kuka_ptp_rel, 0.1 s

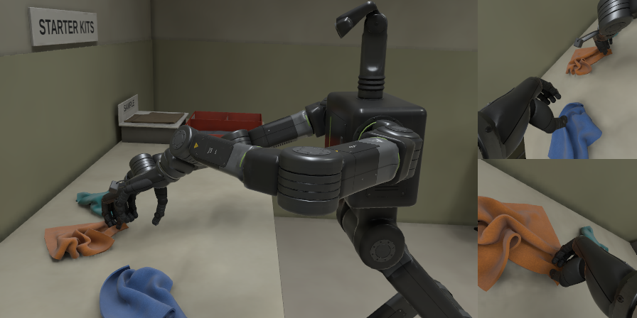R joints 70 4 -64 38 21 -70 70, 700 -130 17, 2 -1 -100, 86 -51 3, 10, tips 15 33 124, 21 58 125, 4 58 125, -13 56 122, -28 59 109. L joints 98 49 -96 104 64 -54 46, 557 173 182, 8 -3 -100, -94 32 -9, 39, tips 15 -20 124, 21 -74 125, 4 -74 125, -12 -75 122, -27 -77 109. Torso joints 283. Base. Camera 398 1085 602, -5 -96 -29, -100 4 4

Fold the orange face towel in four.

R: PTP_REL {A1 0.11, A2 -0.08, A3 0.05, A4 -0.30, A5 0.05, A6 0.14, A7 -0.15}
R: GRIP(3.1)
R: SET_thumb({thumb_x 0.0, thumb_y 1.1, thumb_z 0.0})
R: SET_index({index_x 0.0, index_y -1.6, index_z 0.1})
R: SET_middle({middle_x 0.0, middle_y -1.2, middle_z 0.0})
R: SET_ring({ring_x 0.0, ring_y -2.1, ring_z 0.0})
R: SET_little({little_x 0.5, little_y -1.4, little_z 0.0})
L: GRIP(39.1)
